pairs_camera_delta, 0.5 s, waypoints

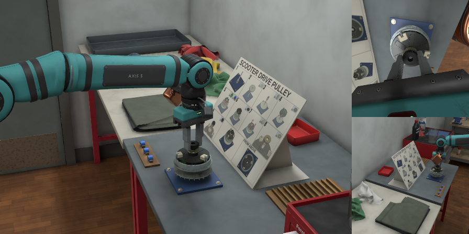R 50 77 1416, 0 91 42, -79 26 -55, 33. Base. Camera 786, -1 -91 -42

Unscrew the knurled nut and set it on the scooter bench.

position x=+0 y=+0 z=-1 rotation rx=-0.6 ry=-60.4 rz=-27.7 grip=-33
